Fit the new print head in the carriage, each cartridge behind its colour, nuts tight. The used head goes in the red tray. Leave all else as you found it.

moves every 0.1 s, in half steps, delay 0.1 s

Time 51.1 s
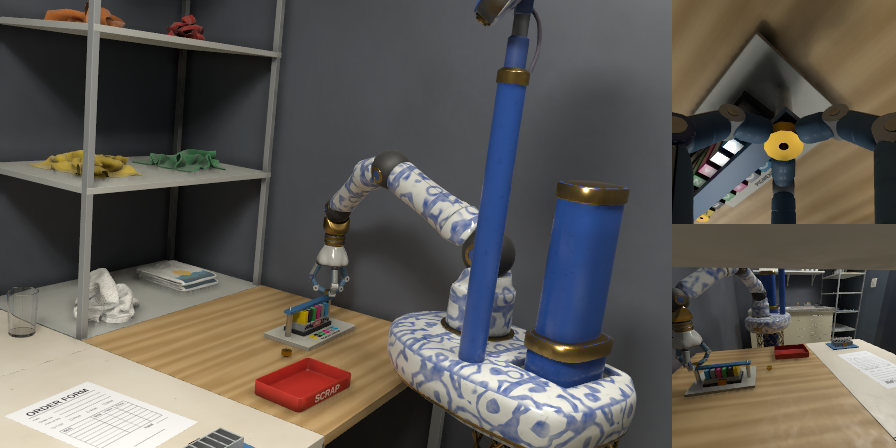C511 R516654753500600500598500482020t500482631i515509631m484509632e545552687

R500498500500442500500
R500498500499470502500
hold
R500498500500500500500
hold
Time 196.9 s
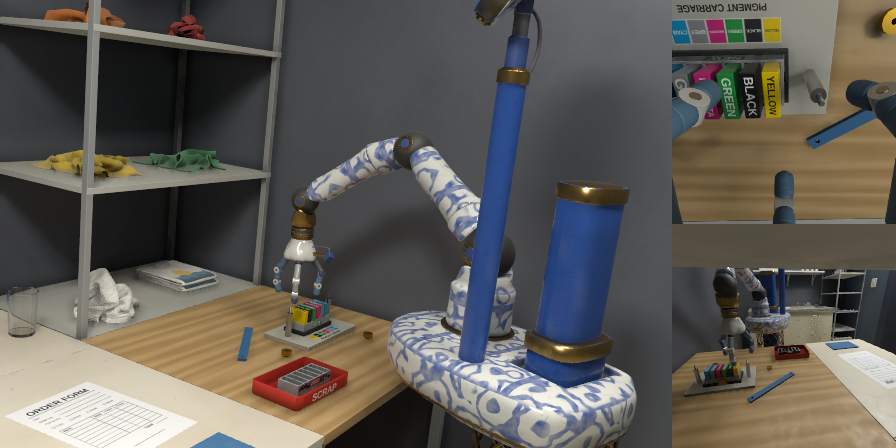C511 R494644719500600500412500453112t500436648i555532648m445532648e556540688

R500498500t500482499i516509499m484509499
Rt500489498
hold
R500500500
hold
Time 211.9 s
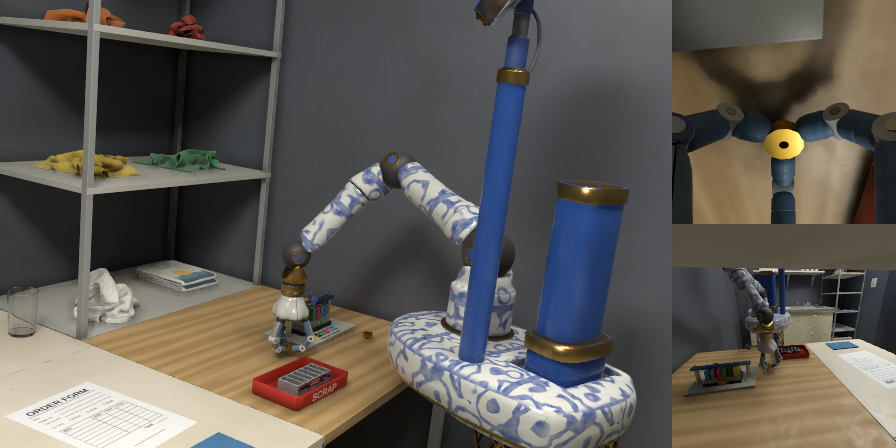C511 R492671684500600500541500409021t500481632i516509632m484509632e549553691

R498408506e535448494
R499406516
R499420538500490500500
R498442565500472500500
R498466587498460499500
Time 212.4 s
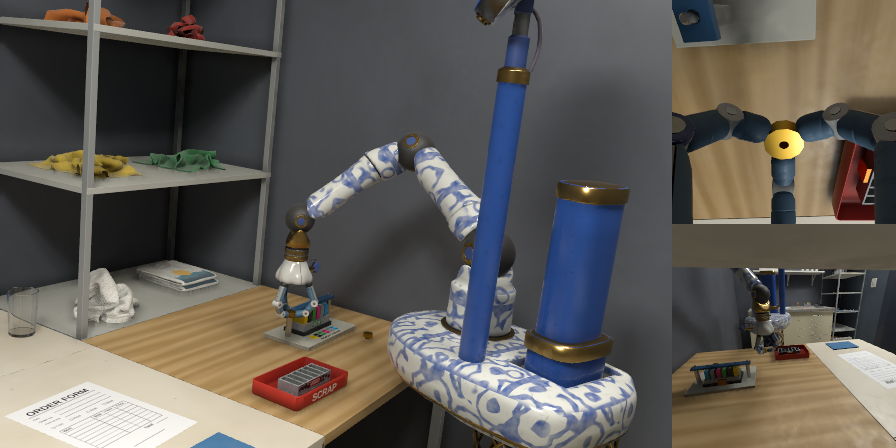C511 R491648692499600500549501413021t500481632i516509632m484509632e560541691

R498484594498458499500
R498494583500466500500
R498498561502474501500
R499500538502484501500
R501500517
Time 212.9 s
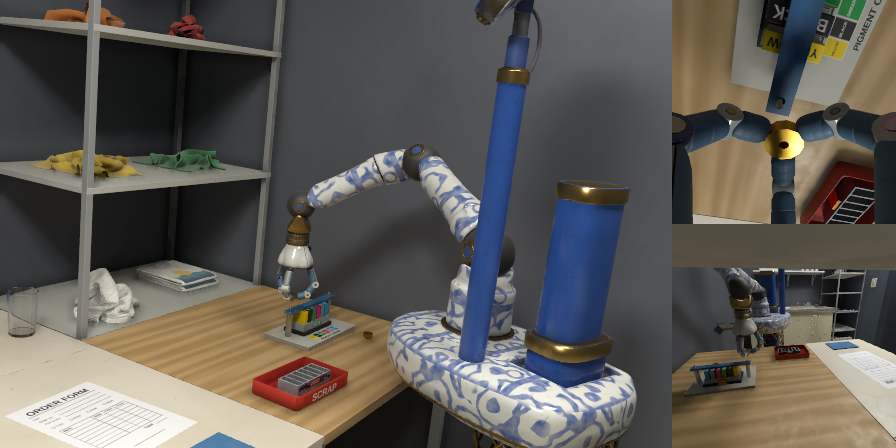C511 R491646710500600500571500430021t500481632i516509632m484509632e563548697

hold
hold
R500506500500482500500
R499514502500464500500
R497520501500456500500
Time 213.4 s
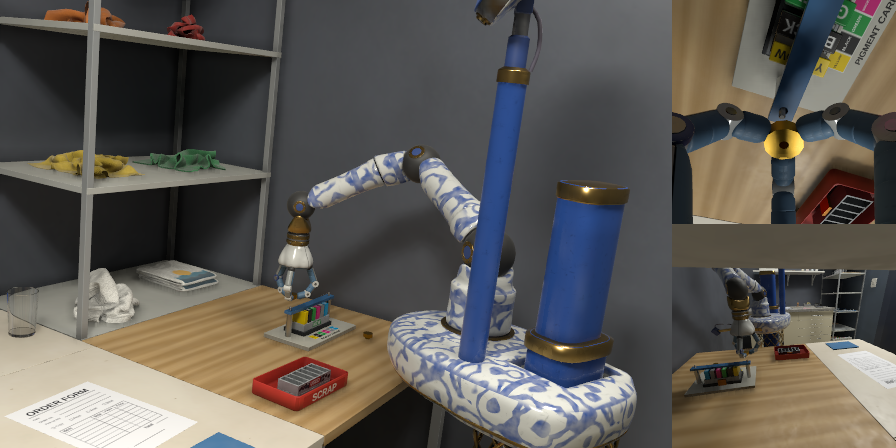C511 R491647711500600500577500436021t500481632i516509632m484509632e563549698

R498518499502458501500
R499514497502472501500
R500510500500488500500
R500510500
R500510500
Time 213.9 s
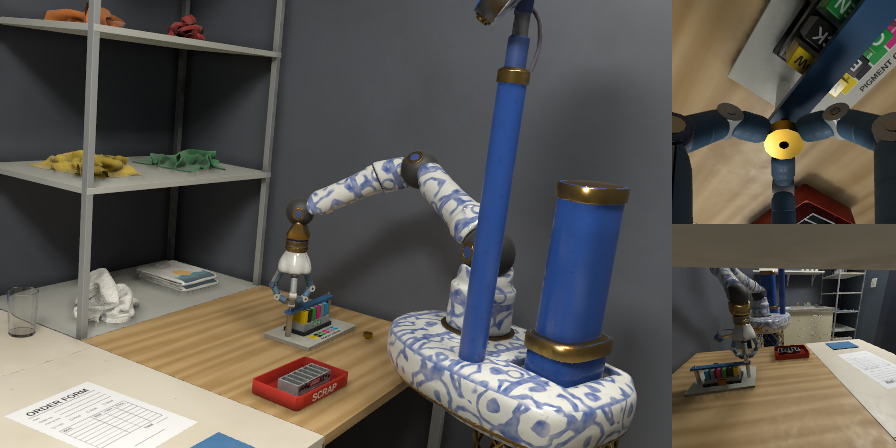C511 R491651711500600500590500457021t500481632i516509632m484509632e563552700

hold
R500502500
hold
hold
R500502500i492495494m508497495
R500506500500508500500t500504498i491495494m509497494
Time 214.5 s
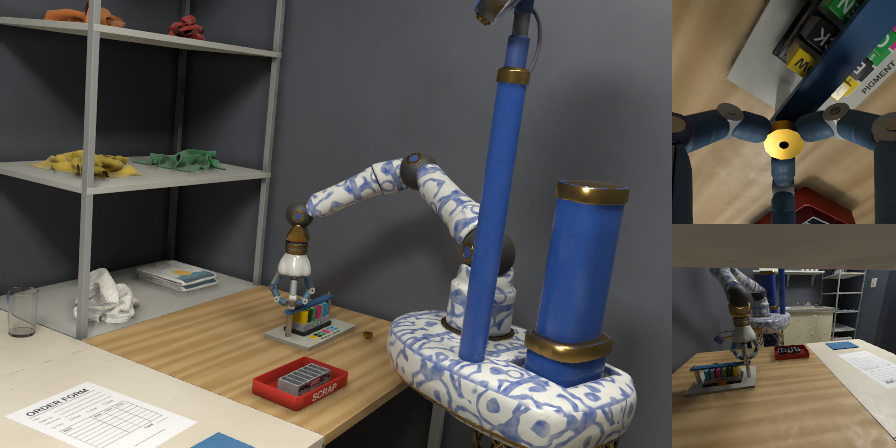C511 R491653711500600500590500457021t500481632i516509632m484509632e562553700

R500506500500548500500
R499502502500592500500e490488489
R499502502500616500500m508496495
R501500503501622498500
R501500503501622498500
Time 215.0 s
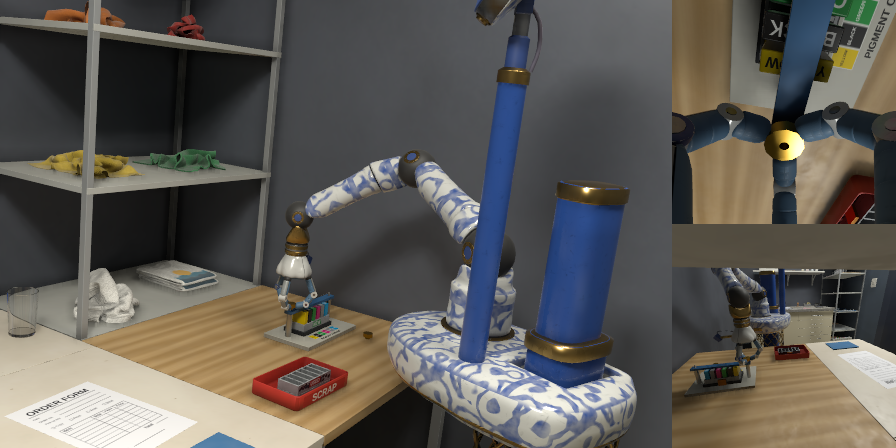C511 R491653711499600500545500411021t500481632i516508632m485509631e559550696

R501502503500622500500
R502500501500622500500
R502502501498622499500e482486481
R502502501498622499500
R502500501500622500500
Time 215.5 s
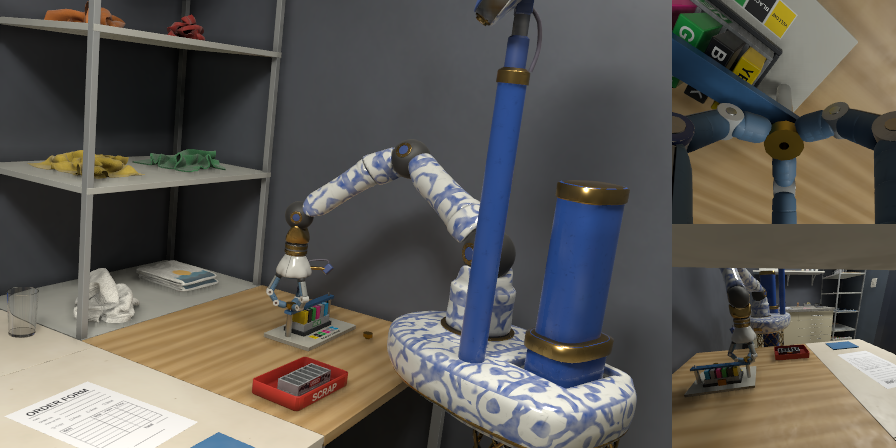C511 R491653711500600500451500413021t500481632i516508632m485509631e555545691

R502502501501622498500
R502502501500622500500
R502502501500620500500
R502502501500620500500
R502502501498622499500
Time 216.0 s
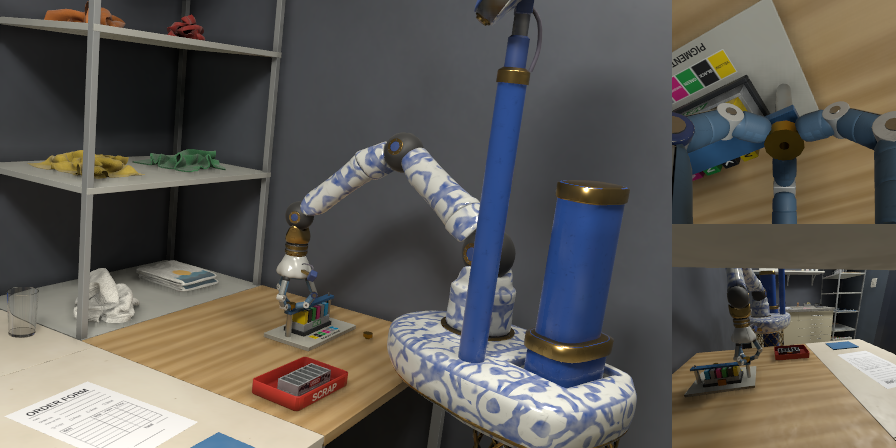C511 R491653711500600501401500515021t500481631i517508632m485509631e548541683

R502502501498622499500m507495496
R502502501500622500500e480496475
R503502499501622498500
R503502499501620498500
R500502500500620500500
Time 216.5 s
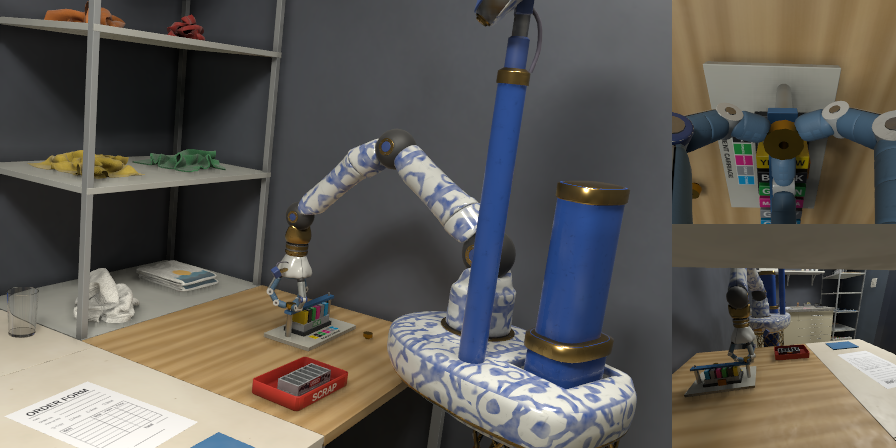C511 R491653711500600500469500595021t500481632i517507632m485508631e543539676

R500502500500622500500
R500502500500622500500
R500502500501622498500
R500502500500622500500
R500502500500620500500
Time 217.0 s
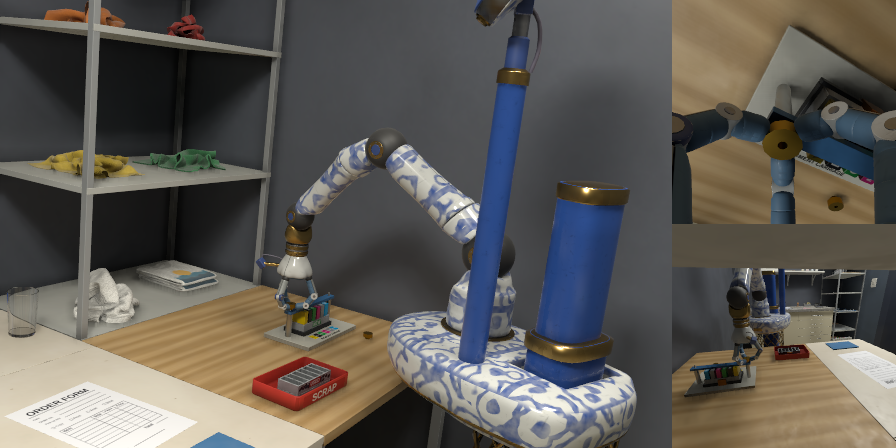C511 R491653711500600500570500571021t500480632i516507631m484508631e536539667

R500502500500612500500
R499502502501572498500
R499502502501530498500
hold
hold
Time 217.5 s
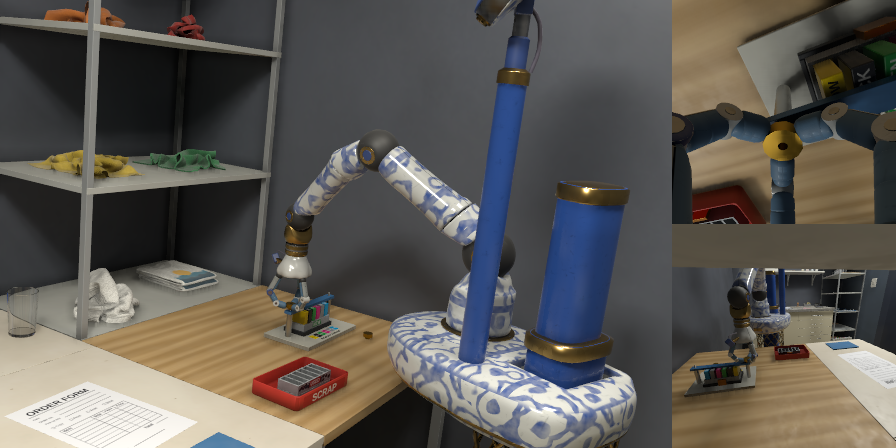C511 R491653711500600501599500514021t500481632i516508631m484508631e533540663

R500502500498494499500t500504498i493498496m506497497
R500502500498484499500t500501499i498499499m502499499
R500502500500444500500t500499500i501500500m499500500e515496522
R502502501500404500500t500498500i501500500m499501500
R502502501499382502500t500498500i502500500m499501500
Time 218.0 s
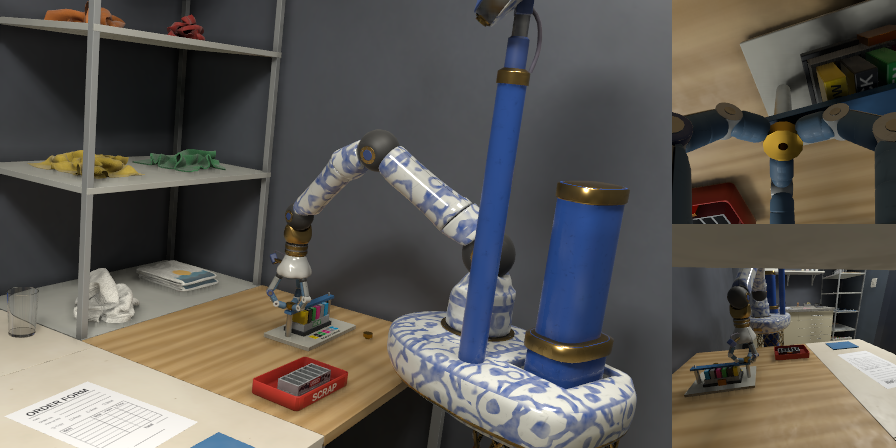C511 R491653711500600501592500538023t500480632i516509632m482508632e536539667

R500500500499380502500
R498498499500380500500t500499500
R500498500500380500500
R500500500500380500500t500501500
R500500500500380500500t500501500
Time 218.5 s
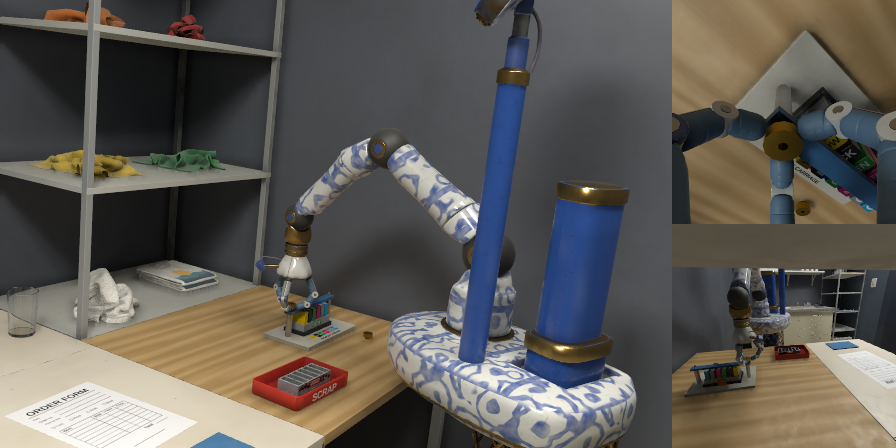C511 R491654711500600501520499598026t500478632i518509632m481509632e540539673

R500500500500380500500
R500498500498380499500
R500498500498380499500
R501500498499380502500
R502500501499380502500
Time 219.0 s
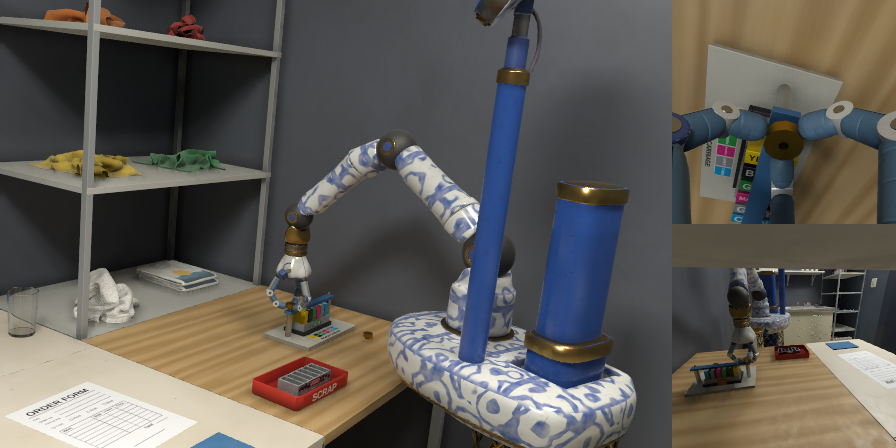C511 R491653711500600500422500563026t500478632i518509632m481509632e546540680

R502498501500378500500i500501500m500501500
R500498500500380500500m500501500
R500500500500380500500
R500500500499380502500t500499500e526518534
R500500500499380502500i501500500
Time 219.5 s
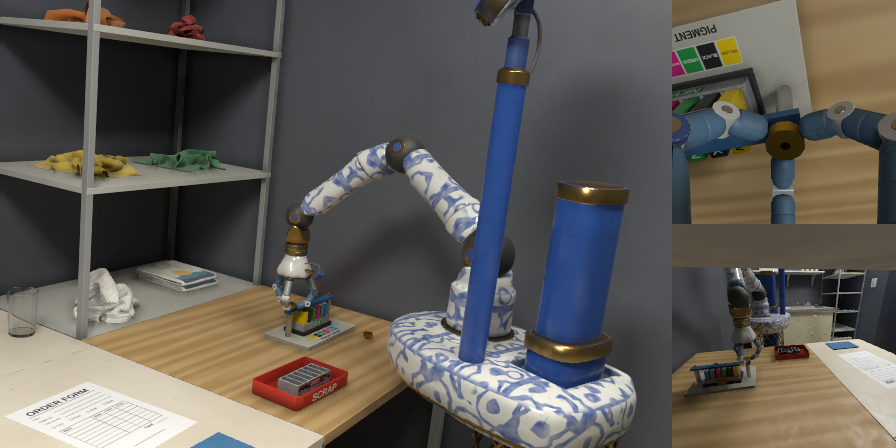C511 R491653711500600500413500450027t500478632i519510632m481510632e553544689

R502500501500380500500
R500500500500380500500
R498498499500380500500i500501500m499501500
R500498500499380502500
R500500500499380502500
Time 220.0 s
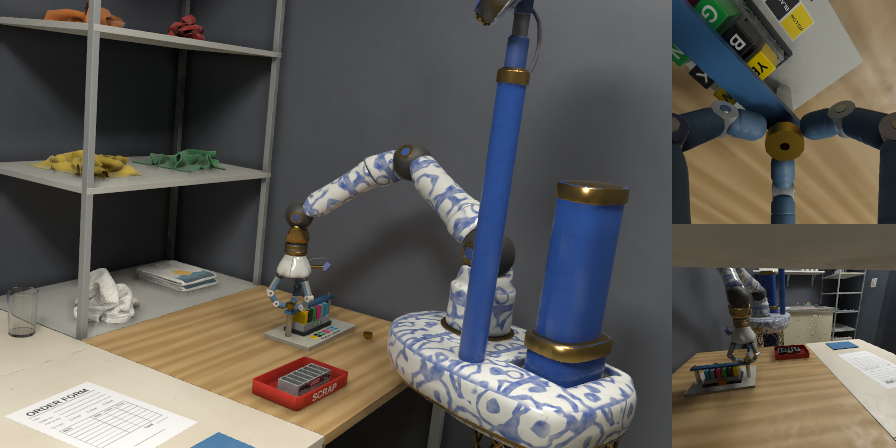C511 R491653711500600500493500400028t500478632i519510632m481510632e557548694

R502500501502388501500t500500501
R501500498502428501500m500501501
R499498497500472500500
R500500500
hold
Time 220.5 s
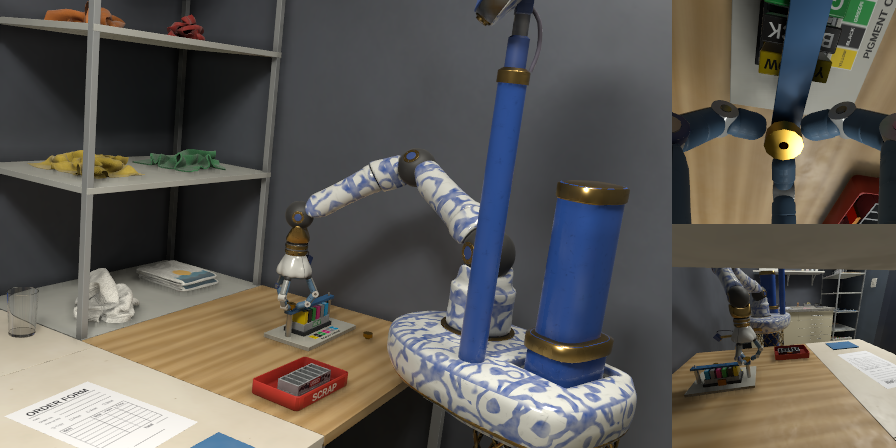C511 R491653711500600500563500423029t500478633i519511632m480511633e561551698

hold
hold
Rt500505500i496498501m505497500
R500500500500502500500
R500500500500506500500t500505500e505504503
R500500500500514500500t500499499i499499499m501499499
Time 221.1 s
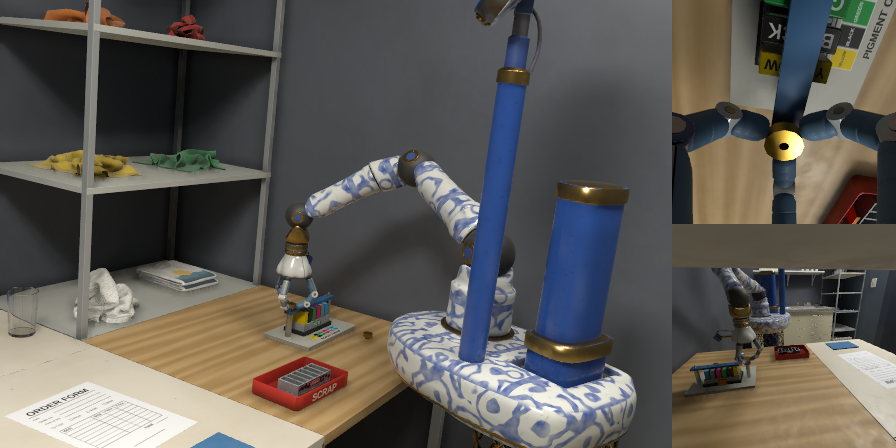C511 R491653711500600500562500422023t500481633i517510633m483510634e561551698

R500500500500552500500t500502497i495497496m505497496
R500500500500594500500t500504496i492496494m508495494
R500500500500616500500t500506497i490496494m509493494
R500498500500620500500
R499498502500620500500i491496495
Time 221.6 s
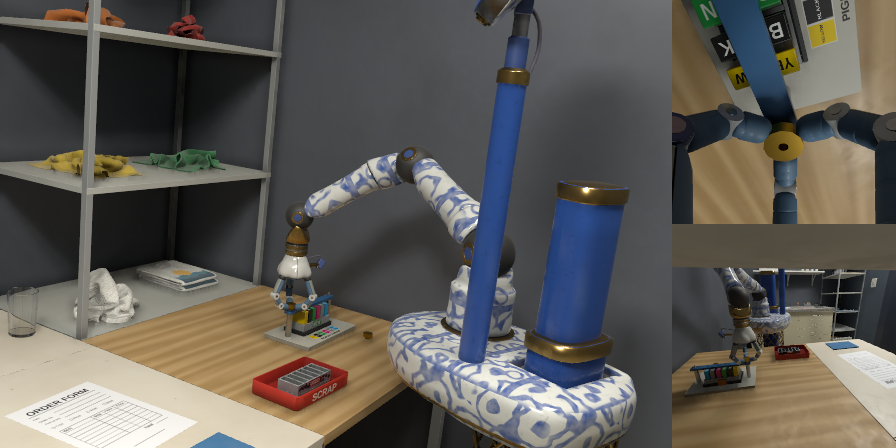C511 R491654711500600500499500400021t500482631i516509632m484510632e558547694

R499498502501620498500
R501498503499620497500
R501498503500622500500e483486479
R501498503500622500500
R502498501500620500500
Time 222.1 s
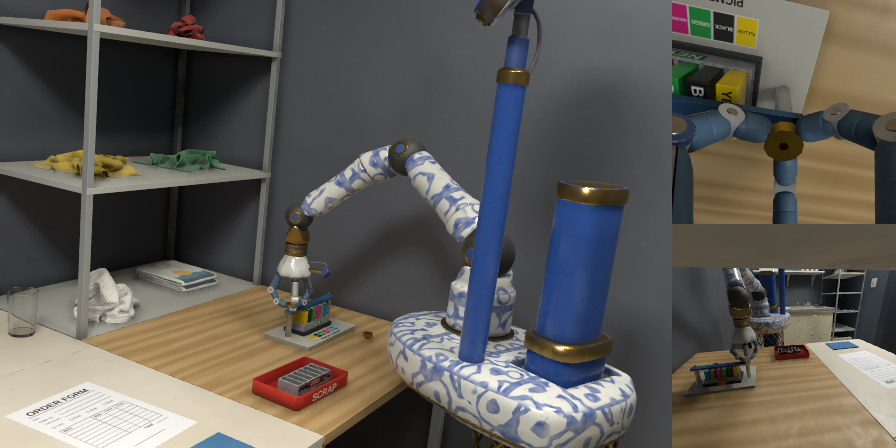C511 R491654711500600500411500455021t500482632i516509632m485510632e552543688

R502498501500620500500
R502498501500620500500
R502500501498620499500
R502500501498620499500
R502498501501620498500
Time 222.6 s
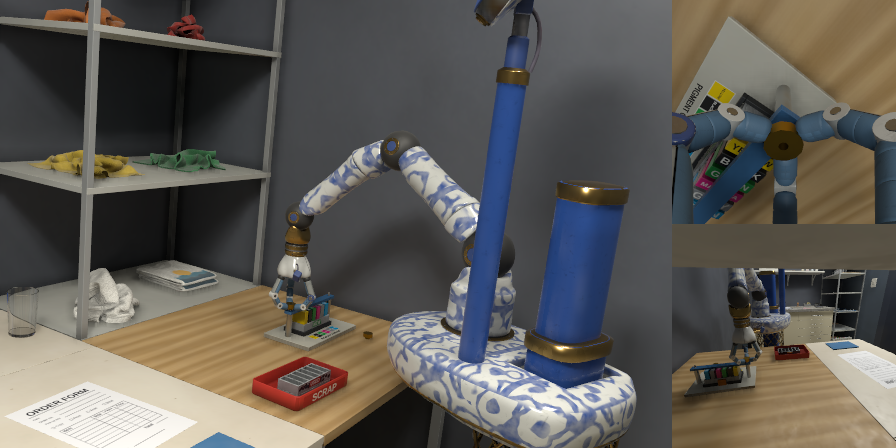C511 R491654711500600500412500548021t500482632i516509632m485510632e547540682

R502500501501620498500
R502500501500622500500m506493495
R502498501500620500500
R502500501500620500500
R502500501500620500500e480500475
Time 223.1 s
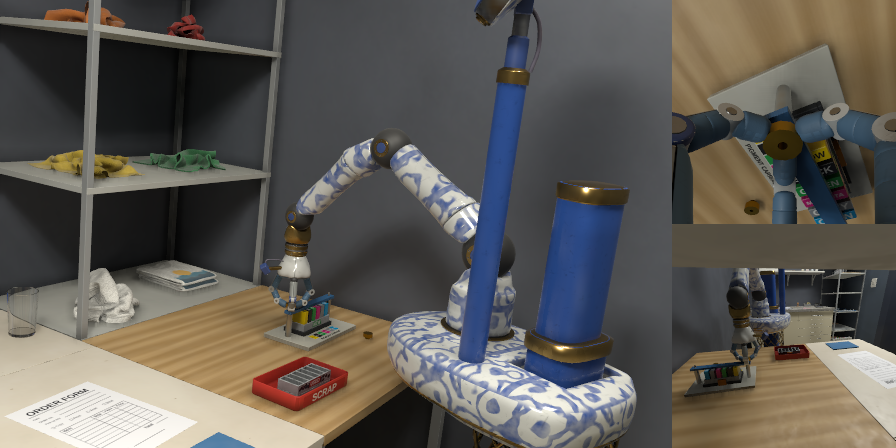C511 R491654711500600500513500599021t500481632i516509632m485509632e540539672

R503500499500620500500
R500500500501620498500
R500500500501620498500
R500500500500612500500
R500498500500572500500
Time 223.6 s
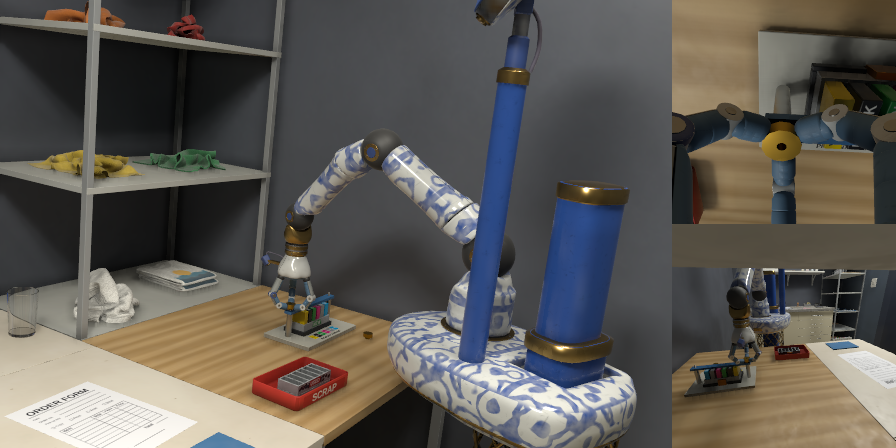C511 R491654711500600500589500545021t500481632i515509632m484509632e535540666

hold
R500500500501504498500
Ri494496496m506494495
R500498500500500500500t500505497i495497497m505494496
Rt500503498i497498498m503496497
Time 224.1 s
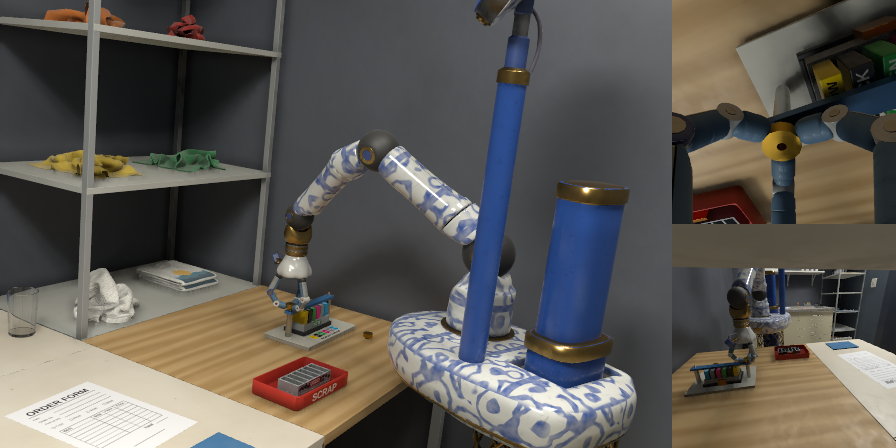C511 R491654711500600500599500514021t500481632i515509632m484509632e533540664

R500500500500496500500t500501499i499499499m502499499
R500500500500486500500t500499500i500500499m500501500
R500500500500446500500t500499500i501500500m499501500
R500500500500406500500t500498500i501501500m499501500
R500500500500384500500t500498500i502501500m498501500
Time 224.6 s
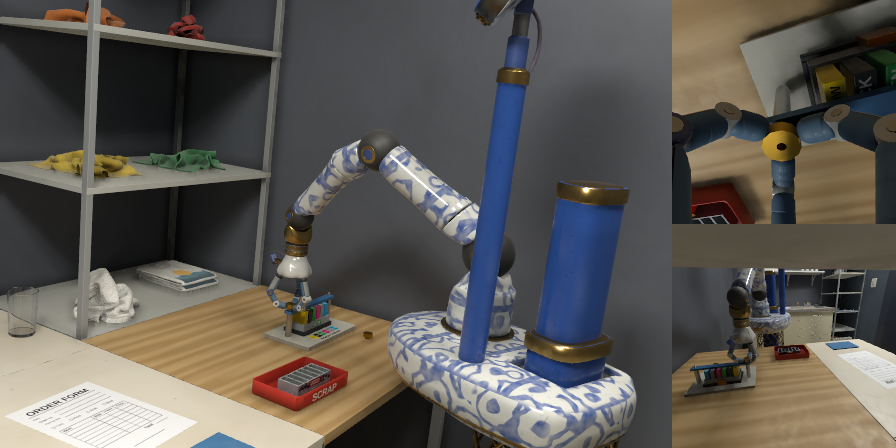C511 R491654711500600500595500530024t500479632i516510632m482510633e534540665

R500498500500380500500
R500498500499380502500e529496536
R500498500499380502500i502500500
R500500500500380500500i501500500
R500500500500380500500
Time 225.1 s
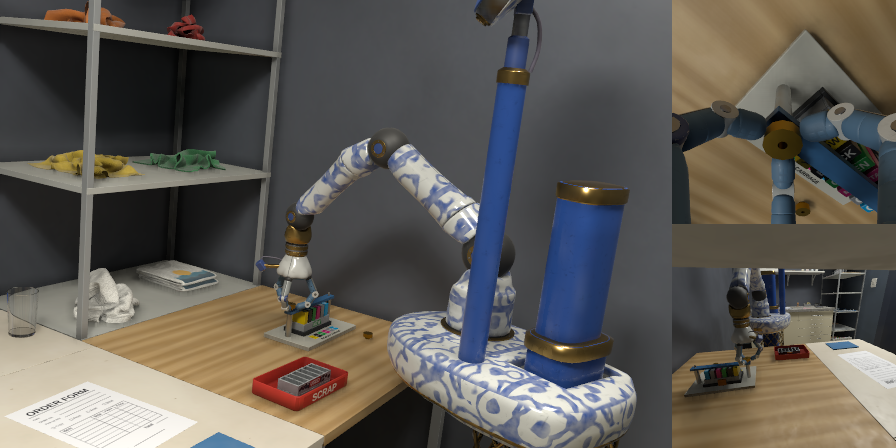C511 R491654711500600500520500598028t500477632i518511632m481511633e541539673

R500500500500380500500i501500500
R500498500500380500500
R501500498500380500500
R500500500498380499500
R502500501498380499500
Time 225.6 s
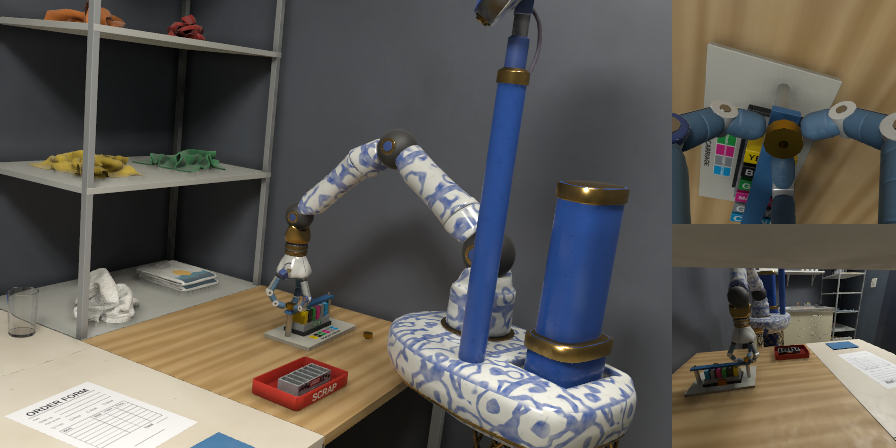C511 R491653711500600501422499563029t500477632i519511632m481511633e546540680

R500500500499380502500
R501500498499380502500m500501500e529514533
R500500500500380500500
R500500500500380500500
R500498500500380500500
